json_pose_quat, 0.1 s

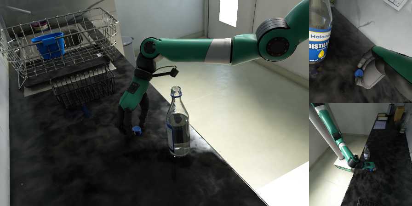R 731 -349 26, 8 4 -100, 92 38 9, 34, tips 22 32 152, 33 86 154, 9 87 153. Camera 912 306 602, -30 -75 -58, -90 43 -10
{"arm": {"position": [0.731, -0.349, 0.026], "rotation": [0.023, 0.557, 0.829, 0.040], "gripper": 0.034, "thumb": [0.022, 0.032, 0.152], "index": [0.033, 0.086, 0.154], "middle": [0.009, 0.087, 0.153]}}

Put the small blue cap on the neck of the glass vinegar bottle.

{"arm": {"position": [0.731, -0.349, 0.020], "rotation": [0.024, 0.558, 0.829, 0.039], "gripper": 0.037, "thumb": [0.021, 0.027, 0.153], "index": [0.034, 0.089, 0.154], "middle": [0.009, 0.090, 0.154]}}
